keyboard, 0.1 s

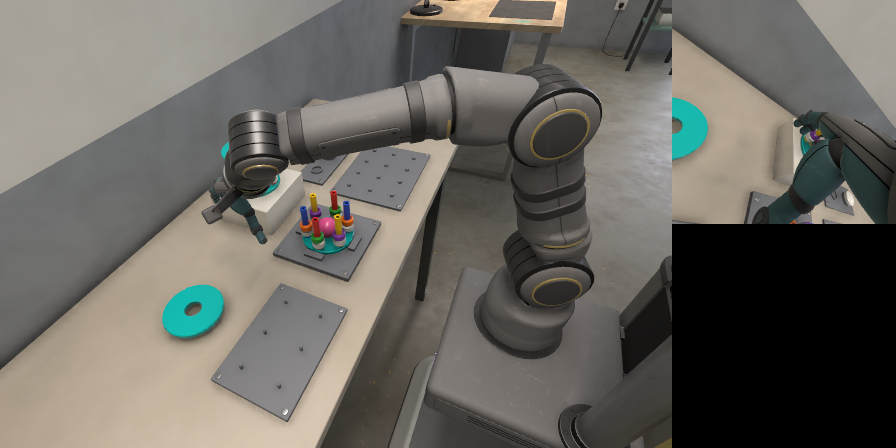R -185 394 436, -1 100 4, -67 -3 74, 81, tips 13 -29 92, 18 107 92, 3 107 93. Base. Camera 545, -5 68 73, 100 7 0

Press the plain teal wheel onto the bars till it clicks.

> a15 f11 s11 q3
